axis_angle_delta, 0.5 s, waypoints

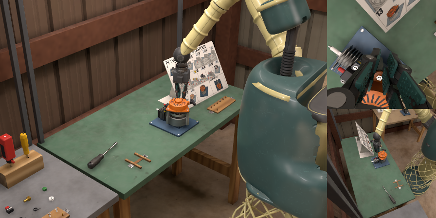R 704 -264 134, -1 0 -100, -92 -40 1, 16. Base. Camera -511 1472 1279, 53 -69 -50, -79 -61 0

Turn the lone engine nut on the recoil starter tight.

position: 0.1 -0.1 0.1; rotation: 0.85 -0.51 -0.08 0.3; gripper: 1.4
base: 0.0 0.0 0.1
